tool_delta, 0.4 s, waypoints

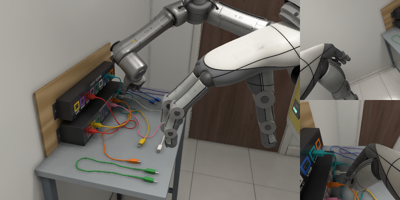R -87 483 1021, -44 85 28, 53 0 85, 0, tips 17 41 134, 18 59 135, 7 47 79, -11 43 70. L 97 189 286, 0 100 0, 100 0 -8, 104, tips 9 10 133, 25 -112 135, 6 -113 135, -11 -113 131. Base. Camera 585, 2 46 89, 100 -4 0

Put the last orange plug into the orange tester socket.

R489500455487508532500t500503499i500499499m500500496r500500497 L500500500500500500500 B500500500
